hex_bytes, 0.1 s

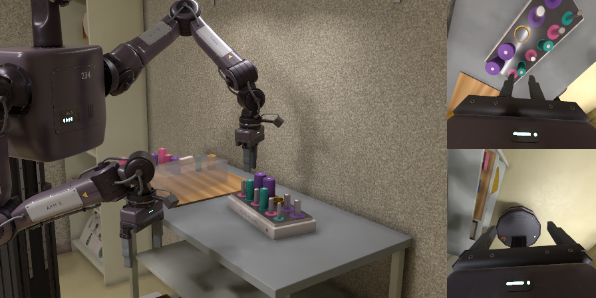R -191 551 1153, 0 100 0, -45 0 -89, 110. L 80 454 1541, 0 100 0, -45 0 -89, 31. Base. Camera 605, 0 25 97, 100 0 0

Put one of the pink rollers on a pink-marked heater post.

8008008008008008000007FC8007FE800800800B8A8067FB809
